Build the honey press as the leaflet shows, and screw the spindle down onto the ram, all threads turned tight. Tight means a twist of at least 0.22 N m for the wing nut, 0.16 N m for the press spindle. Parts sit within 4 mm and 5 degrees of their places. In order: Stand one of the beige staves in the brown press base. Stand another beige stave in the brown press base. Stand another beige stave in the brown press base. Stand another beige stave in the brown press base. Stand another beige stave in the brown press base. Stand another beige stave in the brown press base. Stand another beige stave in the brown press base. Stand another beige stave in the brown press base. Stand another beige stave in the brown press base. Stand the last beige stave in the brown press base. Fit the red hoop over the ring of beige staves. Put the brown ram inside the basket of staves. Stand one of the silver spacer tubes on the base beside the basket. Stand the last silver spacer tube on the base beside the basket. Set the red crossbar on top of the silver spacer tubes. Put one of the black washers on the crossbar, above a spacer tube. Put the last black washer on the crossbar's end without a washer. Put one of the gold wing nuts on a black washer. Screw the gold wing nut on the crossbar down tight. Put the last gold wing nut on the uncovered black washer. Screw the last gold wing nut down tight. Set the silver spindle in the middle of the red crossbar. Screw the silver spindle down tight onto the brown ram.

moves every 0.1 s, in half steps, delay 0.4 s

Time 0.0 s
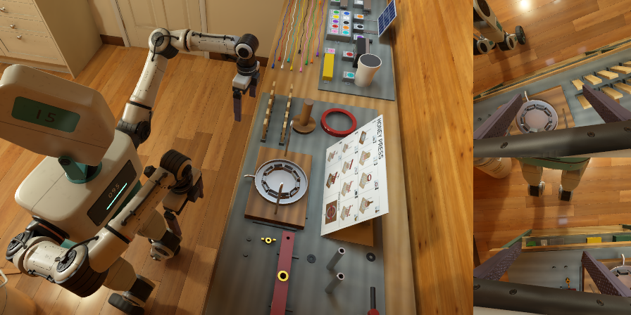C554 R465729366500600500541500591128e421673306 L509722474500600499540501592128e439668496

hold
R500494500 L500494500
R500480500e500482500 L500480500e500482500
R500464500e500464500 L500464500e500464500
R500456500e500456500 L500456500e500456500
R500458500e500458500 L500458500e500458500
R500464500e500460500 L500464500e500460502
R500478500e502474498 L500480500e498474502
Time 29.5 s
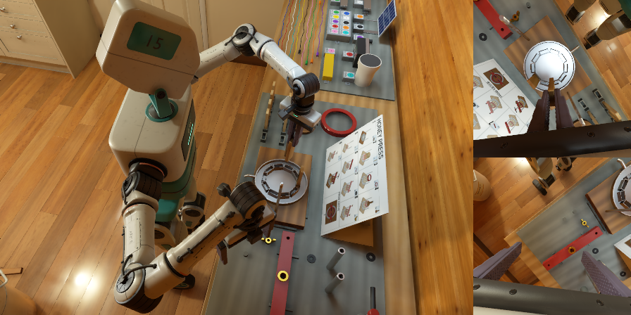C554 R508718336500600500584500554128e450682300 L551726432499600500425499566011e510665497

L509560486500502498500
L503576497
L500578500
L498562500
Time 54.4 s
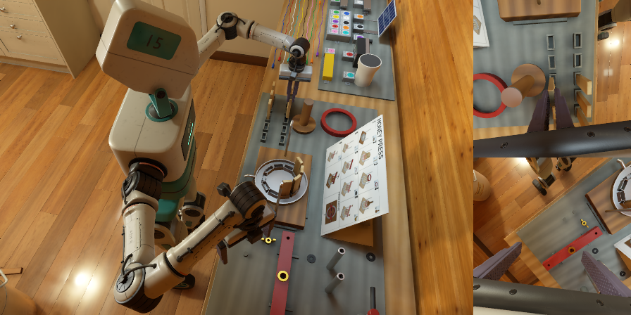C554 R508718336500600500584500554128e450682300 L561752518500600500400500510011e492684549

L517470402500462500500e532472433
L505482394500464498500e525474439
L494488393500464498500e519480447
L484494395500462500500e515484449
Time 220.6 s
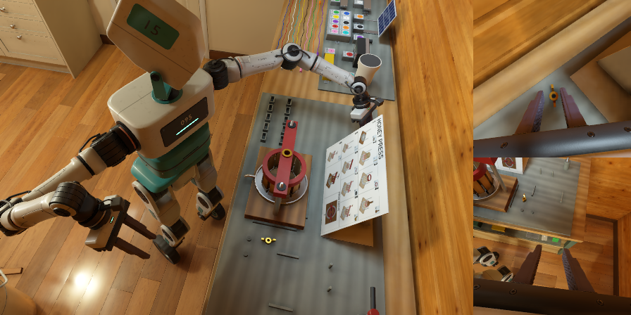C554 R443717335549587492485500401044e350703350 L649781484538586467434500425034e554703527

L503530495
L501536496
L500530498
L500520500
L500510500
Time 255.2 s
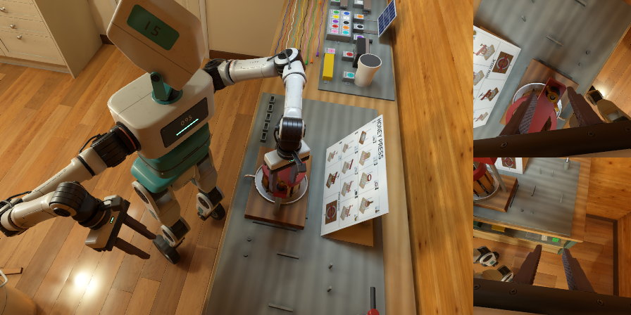C554 R443717335549587492485500401044e350703350 L539730393501600498410500456065e544669470

L498500445500486500500
L479500453500486500500
L464500469500486498500
L459500483498486498500
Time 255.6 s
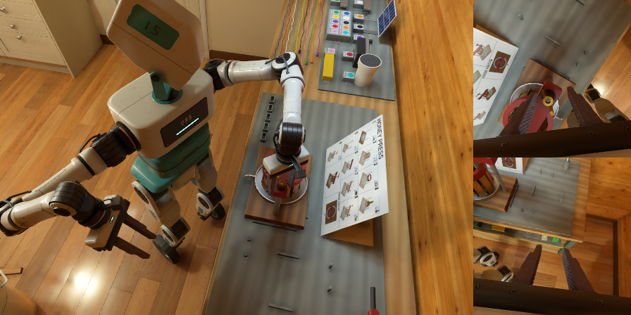C554 R443717335549587492485500401044e350703350 L537730389500600500411500454065e542670465

L456500506498486500500
L454500533500486500500
L466498549500486500500
L480498550500486500500
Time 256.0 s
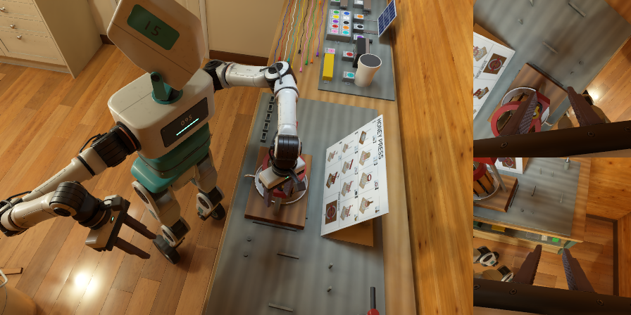C554 R443717335549587492485500401044e350703350 L532730380501600500417501445065e536671455

L504500544500484502500
L527500539500484502500e517490539
L543500527502486502500
L549500509502486500500
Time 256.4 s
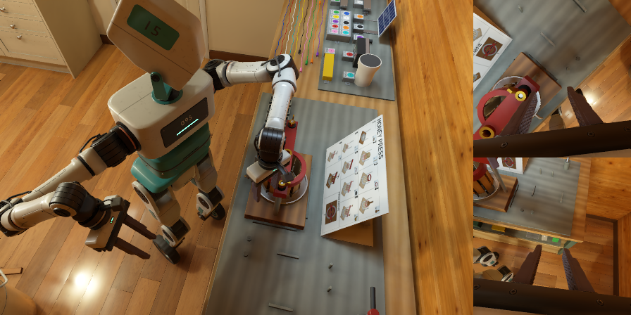C554 R443717335549587492485500401044e350703350 L524730387501600500423500436065e537667460

L554500484502486500500
L559500460500486500500
L546502449500486498500
L523502450500486498500
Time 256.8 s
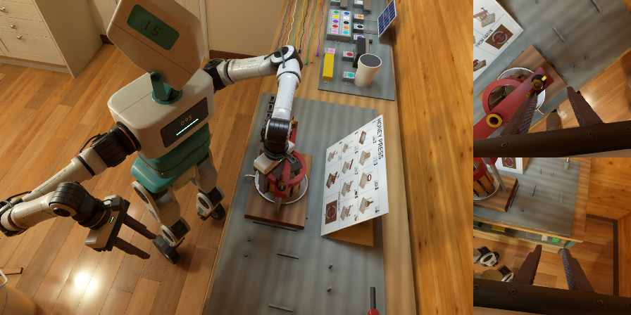C554 R443717335549587492485500401044e350703350 L530730394500600500431500428065e541666468

L497500451500486498500
L479500453500486498500
L466500467500486500500
L456500487498486500500
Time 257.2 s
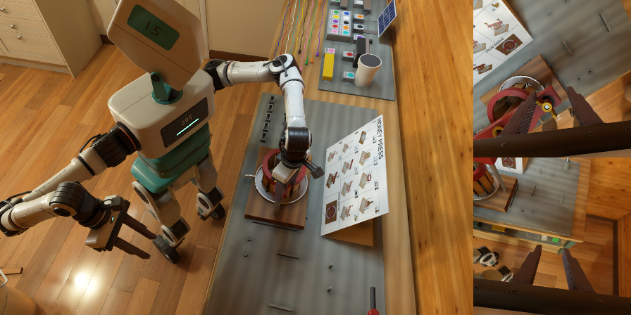C554 R443717335549587492485500401044e350703350 L540730387500600500438500421065e539669462

L449500512498486498500
L447498530500486500500
L460498540500486502500
L485500544500486500500
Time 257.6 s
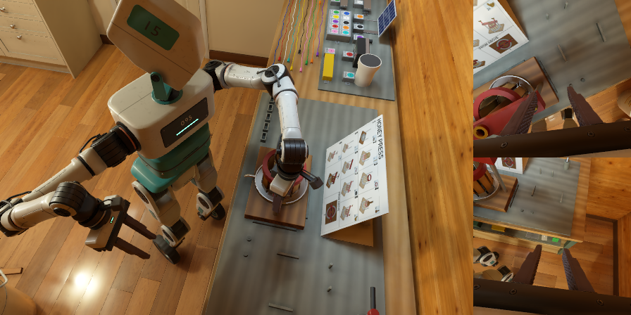C554 R443717335549587492485500401044e350703350 L536730378500600501449501414065e533671452

L512500542500486500500
L528500541500486502500
L543500527502486502500
L559500507502484500500
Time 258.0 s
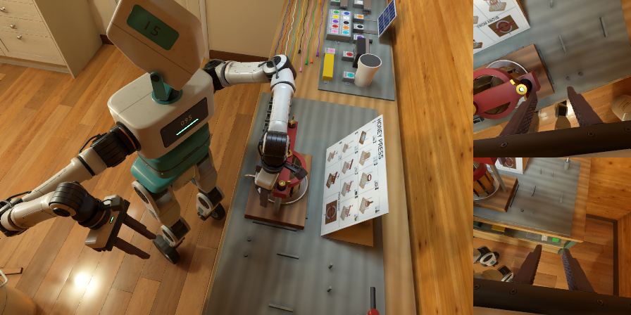C554 R442717335549587492485500401044e350703350 L526730384501600500458500409065e535666458

L565500487502484500500
L562500476500486500500
L543502464500488500500
L520500452500486498500
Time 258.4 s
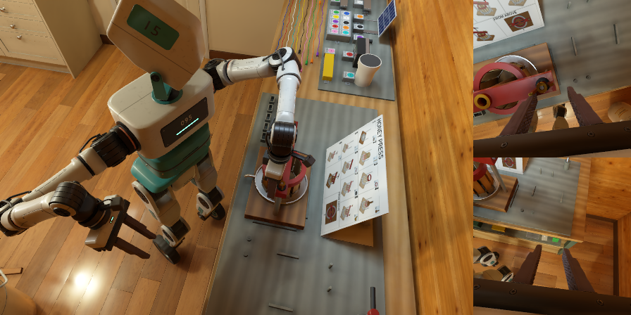C554 R443717335549587492485500401044e350703350 L533730391500600500468500405064e539665466

L497500449500486498500
L482500457500486498500
L463500472500486498500
L444500490500486500500
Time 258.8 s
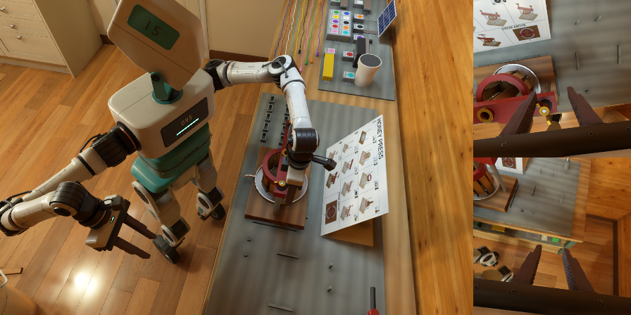C554 R443717335549587492485500401044e350703350 L545730385499600501479500402065e539669461

L440500507498486500500e497474515
L451498519498486500500
L473498535500486500500
L492500547500486500500
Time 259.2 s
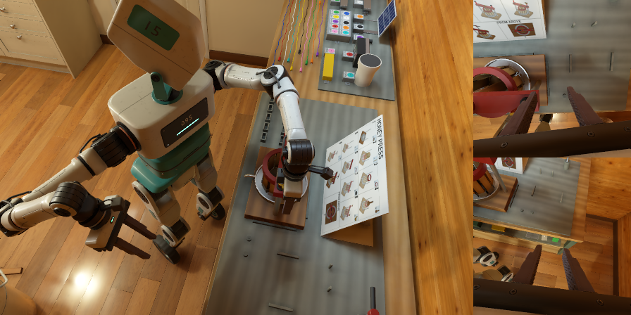C554 R443717335549587492485500401044e350703350 L539730377500600501490501401065e532671451

L511500549500486502500
L526500541500486502500
L547500528502486500500
L569500515502486500500
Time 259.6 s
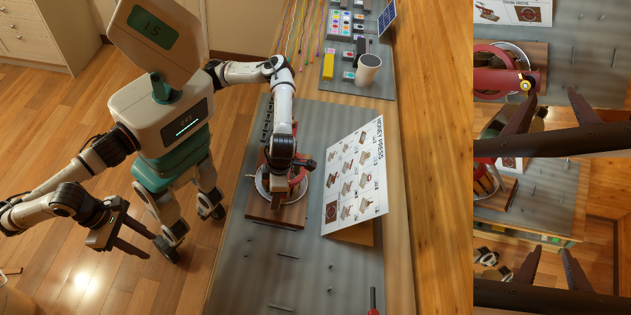C554 R443717335549587492485500401044e350703350 L531730383501600500501500400064e533665457

L569500499502484500500
L554502484500486500500
L533500466500486500500
L518500453500486500500
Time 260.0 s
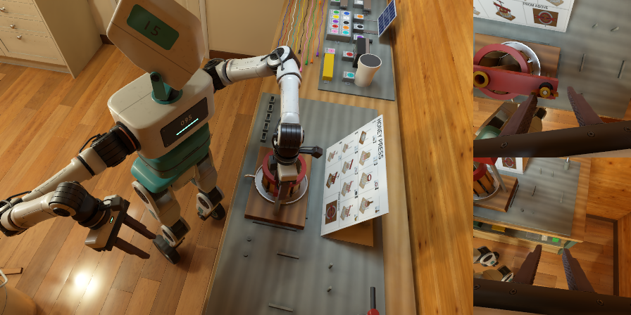C554 R442717335549587492485500401044e350703350 L538730390501600500512500401065e538664465

L500500453500486498500
L479500460500486498500
L456500471500486498500
L442500480500486498500
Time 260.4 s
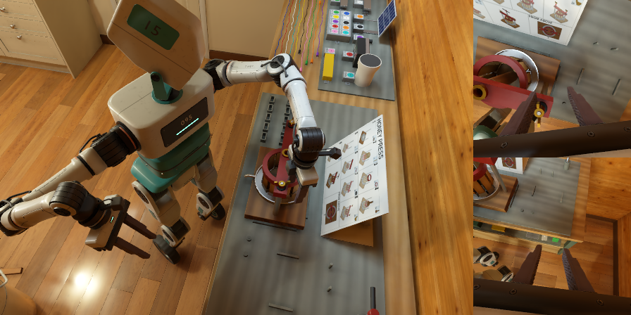C554 R443717335549587492485500401044e350703350 L548730387500600501522501402065e538668461

L444500498498486500500
L459500519500486500500
L476500538500486500500
L488498548500486502500
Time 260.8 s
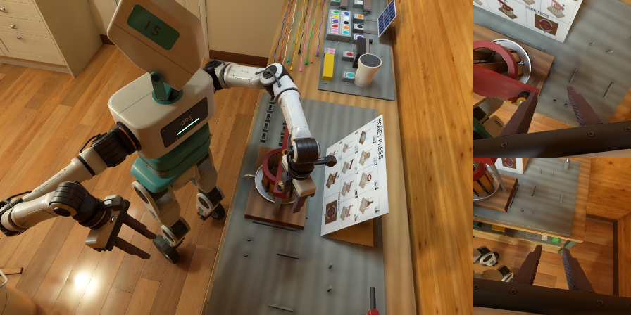C554 R443717335549587492485500401044e350703350 L544730379500600501532501405065e532670452

L510498551500486502500
L535500547500486502500
L554500539500486500500e520496534
L562500527502486500500e513500522
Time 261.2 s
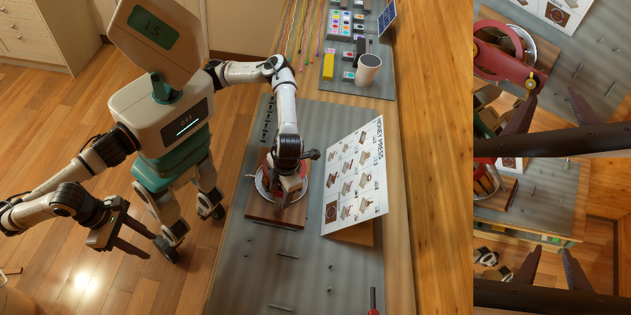C554 R443717335549587492485500401044e350703350 L535730383501600500543500410064e533665457

L526500515502490500500e504498509
L466502504
L449500499
L473498500500500500500
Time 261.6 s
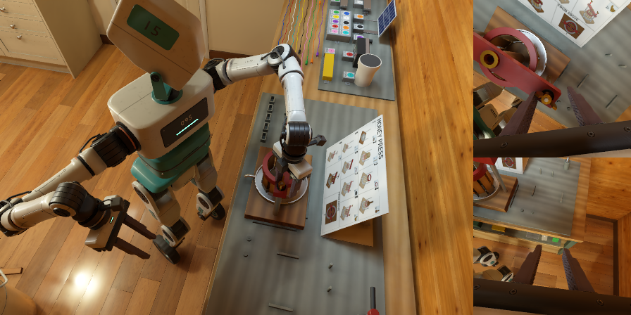C554 R443717335549587492485500401044e350703350 L543730392500600500553500415065e538663467

hold
hold
hold
hold
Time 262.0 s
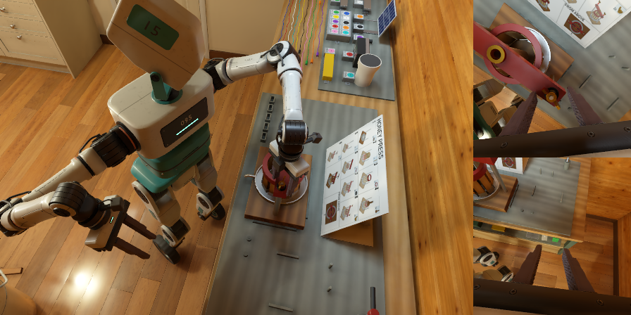C554 R443717335549587492485500401044e350703350 L539730393500600501556500417065e538661468

hold
L498500498
hold
hold
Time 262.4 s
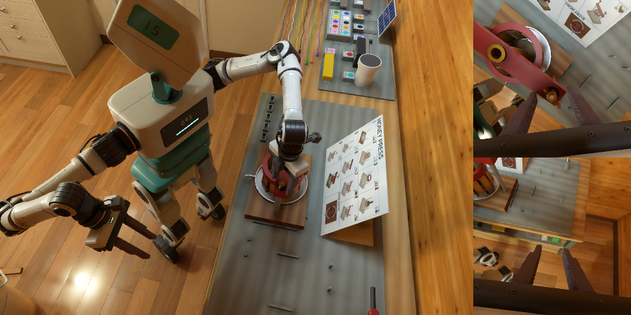C554 R443717335549587492485500401044e350703350 L539730393500600501556500417065e538661468

hold
L500500500500500500460
L500500500500500500460
L500500500500500500460
hold
L500500500500500500460
L500500500500500500466
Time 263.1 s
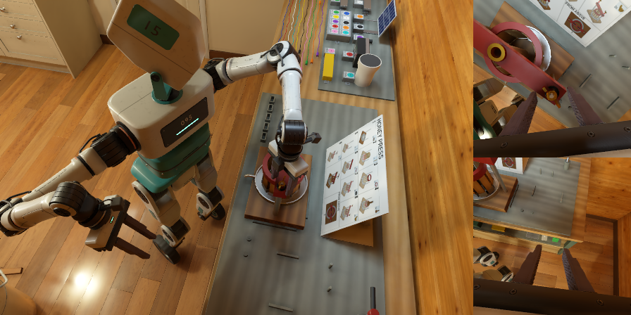C554 R443717335549587492485500401044e350703350 L538730393500600501556501417065e538661468

hold
hold
hold
hold
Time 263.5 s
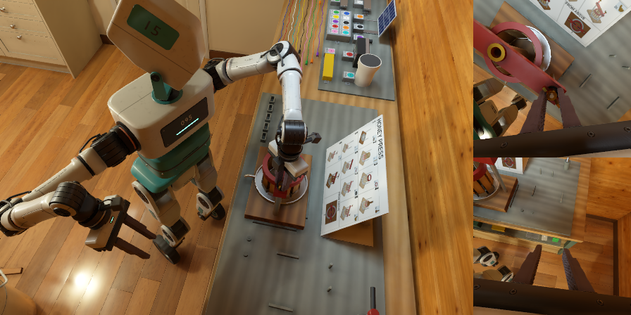C554 R443717335549587492485500401044e350703350 L538730393500600501556501417025e538661468

L500500500500508500500
L500500500500544500500
L502500500500580500500
L502500500500594500500
L502500500500594500500
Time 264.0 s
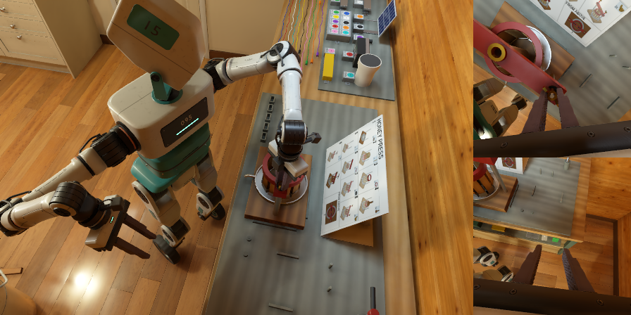C554 R443717335549587492485500401044e350703350 L538730393500600501555501417021e538661468

L502500498500594500500
L502500498500594500500
L502500498500596500500
L502500498500590500500e506510501
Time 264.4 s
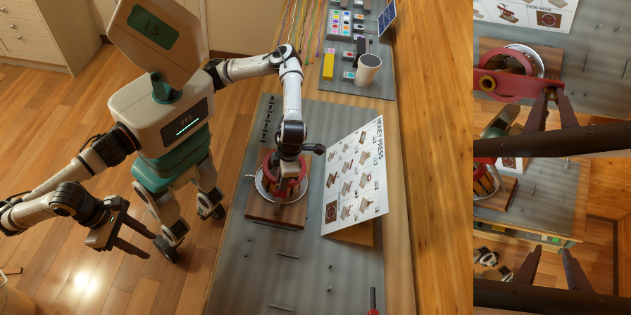C554 R443717335549587492485500401044e350703350 L538730393500600501509501400021e540664468

L502500498500568500500
L502500498500550500500
L500500498500542500500
L500500498500536500500
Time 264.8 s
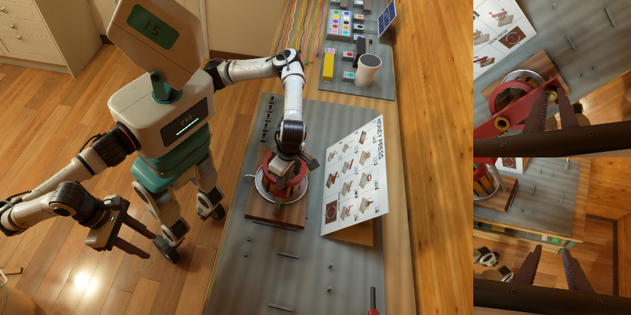C554 R443717335549587492485500401044e350703350 L538730393501600500433501425021e542668468

L500500498500524500500
hold
hold
R499492496 L500500498500504500513
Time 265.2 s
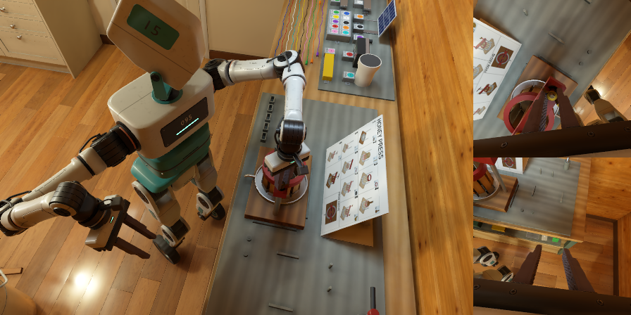C554 R443717335549587492485500401044e350703350 L538730393501600500413501451021e543670468

R498486490500500500492 L500498498
R489500468500504500500 L500488498
R478520441500508498500 L500474498
R470532423499518496500 L500456502
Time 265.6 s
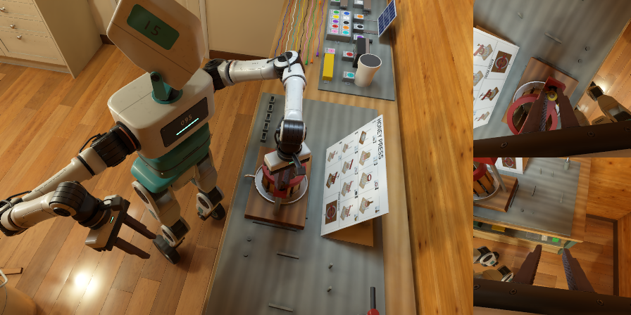C554 R443716335549587492485500401044e350703350 L538730393501600500409501459021e544670468

R468538413499528494500 L501454512
R467540409497532495500 L510464537
R467538407497530495500 L517480564
R467536409496530493500e489522515 L521488585
